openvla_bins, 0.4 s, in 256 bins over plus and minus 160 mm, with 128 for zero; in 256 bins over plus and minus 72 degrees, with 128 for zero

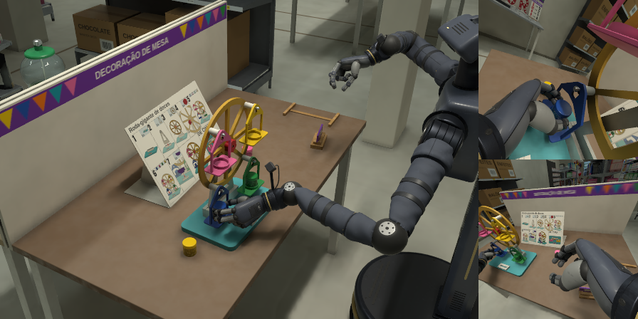R 348 -255 1757, -40 91 -8, -87 -35 35, 20, tips 15 29 124, 24 64 126, 6 64 125, -10 40 66, -21 39 59. L -57 150 1536, -78 7 62, 52 -46 72, 37, tips 15 -19 125, 24 -71 125, 6 -70 125, -10 -43 56, -22 -42 51. Base. Camera 1049, 0 -84 -54

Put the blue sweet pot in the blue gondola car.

128 128 128 128 128 128 52 128 128 128 128 128 128 128 128 128 128 128 128 128 128 128 128 128 128 128 128 128 131 128 134 128 128 122 128 128 121 128 128 129 130 128 129 130 128 128 128
